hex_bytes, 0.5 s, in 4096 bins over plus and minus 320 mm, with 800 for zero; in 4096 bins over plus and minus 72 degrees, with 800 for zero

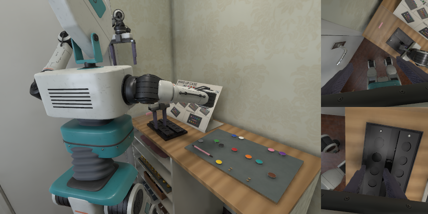R -29 440 891, 0 100 0, 87 0 50, 52. L -227 44 997, 0 100 0, 97 0 -25, 128. Base. Camera 480, -2 33 94, 100 7 0

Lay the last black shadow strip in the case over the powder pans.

7FF80182D8008008007AD800800800800800800000800800800
